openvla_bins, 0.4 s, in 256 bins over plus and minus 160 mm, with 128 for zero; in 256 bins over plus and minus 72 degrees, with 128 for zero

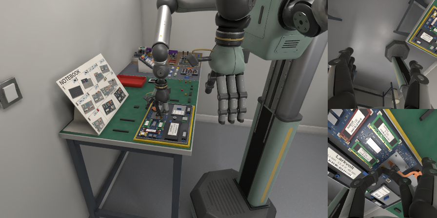R -14 24 1053, 0 85 52, -65 -40 64, 0, tips 0 -8 145, 23 91 138, 0 6 146, -23 91 138. L 142 -20 535, 0 86 52, -17 -51 84, 126, tips 0 76 145, 23 -74 147, 0 -74 147, -23 -74 147. Base. Camera 620, 0 -85 -52

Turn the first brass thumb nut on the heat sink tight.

128 135 132 128 170 153 0 128 128 128 128 128 128 128 128 128 128 128 128 128 128 128 128 128 128 255 128 128 128 128 128 128 128 128 128 128 128 128 128 128 128
